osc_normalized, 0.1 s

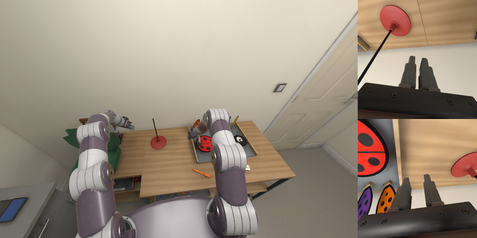R 591 -209 157, 37 19 -91, -24 96 11, 28. L 679 235 264, 37 -31 -88, 48 87 -11, 12. Base. Camera 26 -13 933, 71 -12 -69, -17 -99 0

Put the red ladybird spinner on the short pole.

[-0.035, -0.128, 0.023, -0.036, 0.088, -0.064, 0.41, 0.001, -0.002, 0.000, 0.000, 0.000, 0.000, 0.75, 0.000, 0.000, 0.000]
